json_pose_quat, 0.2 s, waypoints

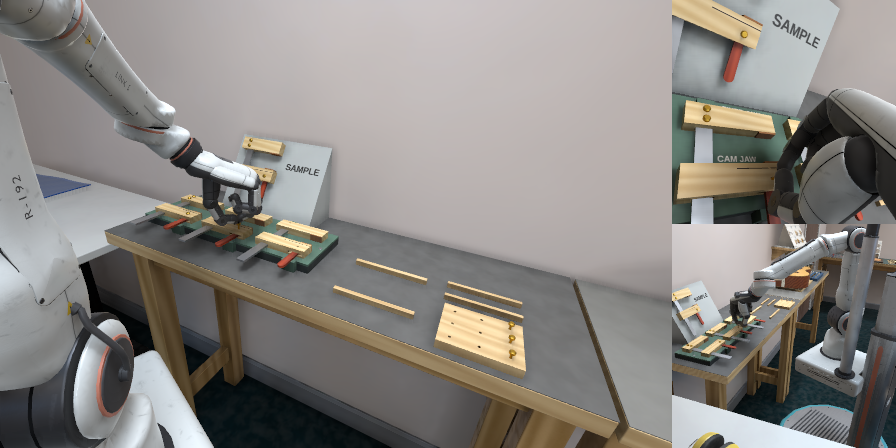R 429 316 56, 9 -2 -100, 97 -21 9, 0, tips 24 57 154, 27 74 157, 9 62 100, -14 57 90, -30 57 80. Base. Camera 95 -330 392, 65 63 -42, 72 -69 6
{"arm": {"position": [0.429, 0.316, 0.056], "rotation": [0.036, 0.777, 0.628, 0.029], "gripper": 0.000, "thumb": [0.024, 0.057, 0.154], "index": [0.027, 0.074, 0.157], "middle": [0.009, 0.062, 0.100], "ring": [-0.014, 0.057, 0.090], "little": [-0.030, 0.057, 0.080]}, "base": [0.000, 0.000, 0.000]}

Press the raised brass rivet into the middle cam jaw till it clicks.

{"arm": {"position": [0.429, 0.316, 0.050], "thumb": [0.024, 0.059, 0.153], "index": [0.027, 0.071, 0.156], "middle": [0.009, 0.063, 0.097], "ring": [-0.014, 0.058, 0.086], "little": [-0.030, 0.057, 0.078]}}
